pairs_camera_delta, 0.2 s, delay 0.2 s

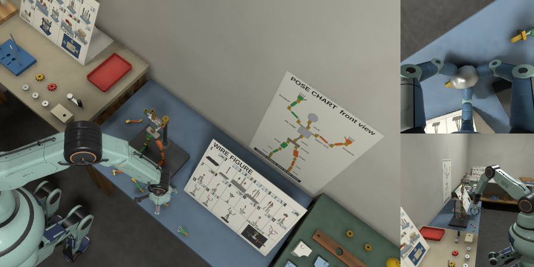R -163 272 1550, -8 43 90, 13 -89 44, 33, tips 0 -26 132, 20 12 131, -21 12 133. Base. Camera 2192, 9 -44 -89

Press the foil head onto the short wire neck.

position x=+3 y=-11 z=-22 grip=-15 thumb thumb_x=+0 thumb_y=+9 thumb_z=-5 index index_x=-12 index_y=-6 index_z=-6 middle middle_x=+13 middle_y=-7 middle_z=-8
